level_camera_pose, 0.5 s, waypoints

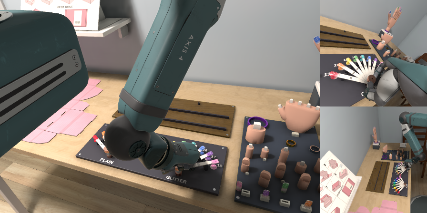R 8 446 362, -9 98 20, 95 3 30, 7, tips 22 31 107, 19 61 107, 7 45 62. Base. Camera 1273, -5 56 83, 100 9 0
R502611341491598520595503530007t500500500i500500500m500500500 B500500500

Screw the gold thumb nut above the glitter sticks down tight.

R502611341491598520595503530019t498491501i498509501m500500504
